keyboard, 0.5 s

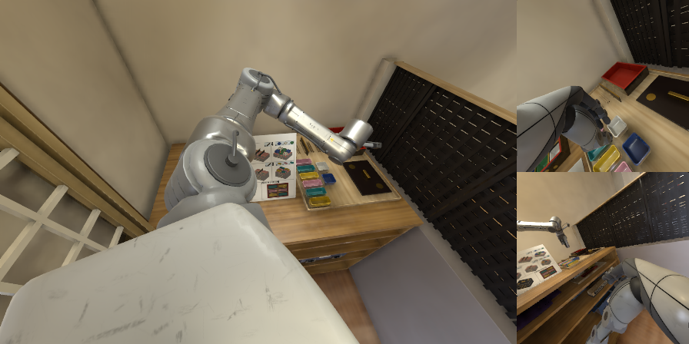R 151 639 -191, -37 52 77, 85 -14 50, 104, tips 9 -10 133, 25 112 135, 6 113 135, -11 113 131. L 336 523 555, 3 100 3, -13 3 -99, 14, tips 16 -36 135, 26 -66 136, 7 -66 135, -11 -43 71. Base. Head 64 48. Camera 694, 0 75 66, 100 0 0

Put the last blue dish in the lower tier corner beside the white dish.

L> d18 f75 s34 i3 q13 j1
